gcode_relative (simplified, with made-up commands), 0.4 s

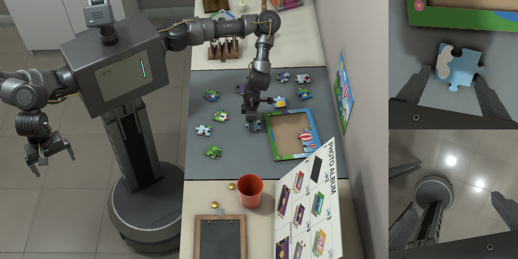R 414 -366 1358, 0 0 -100, 0 -100 0, 110. L 315 467 915, -1 0 -100, 83 -56 -1, 67. Base. Camera 1416 -296 2557, -57 25 -78, 49 87 -8

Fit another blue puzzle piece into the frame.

T2 G91 G1 X0.1 Y-0.2 Z-0.9 A-0.5 B-0.1 C0.0 S53.8
